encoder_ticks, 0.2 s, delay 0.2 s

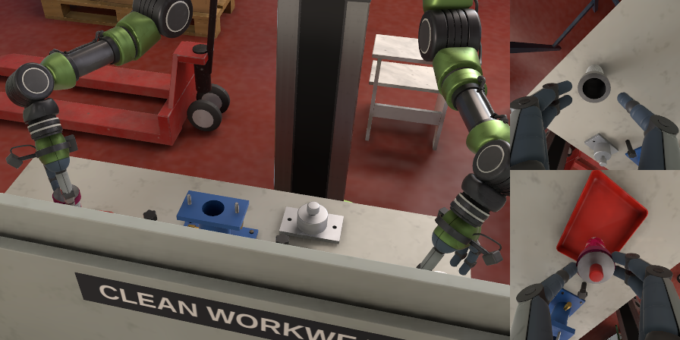R joints 31 29 63 38 -79 106, 615 -468 999, 0 -1 -100, -77 -63 0, 47, tips 0 -33 145, 12 31 146, -12 32 146. L joints 13 33 55 37 -71 110, 690 292 987, 0 0 -100, 65 -76 0, 66, tips 0 42 145, 12 -41 147, -12 -41 147. Torso joints 817. Base. Camera 1410 73 1835, -74 -13 -66, -17 99 -1
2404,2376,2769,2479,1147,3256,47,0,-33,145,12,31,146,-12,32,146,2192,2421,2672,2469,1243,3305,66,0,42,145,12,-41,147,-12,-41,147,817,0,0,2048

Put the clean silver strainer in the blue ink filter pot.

2403,2382,2699,2486,1200,3215,32,0,-16,142,12,19,143,-12,17,142,2193,2428,2613,2481,1287,3267,55,0,34,145,12,-33,147,-12,-33,147,817,0,0,2048
